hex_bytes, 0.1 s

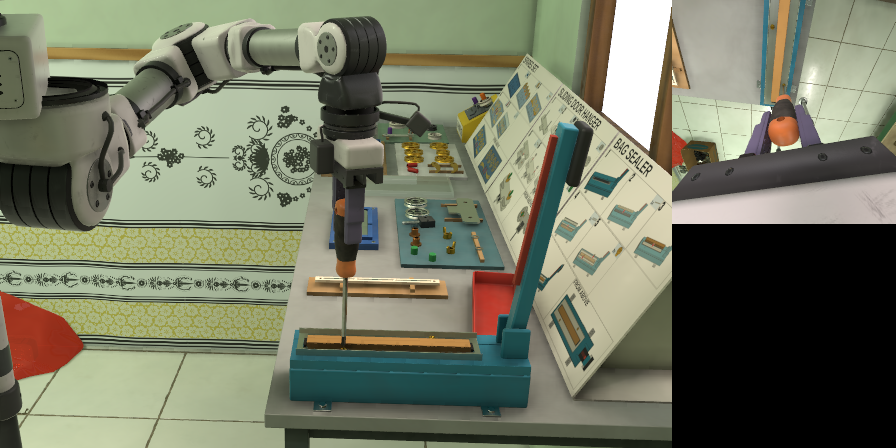R 18 362 936, 0 100 0, 32 0 -95, 31. Base. Camera 1423, 0 36 93, 100 -1 0

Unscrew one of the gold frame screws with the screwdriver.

7FE8087FF80C7F0AC6CD8800800800
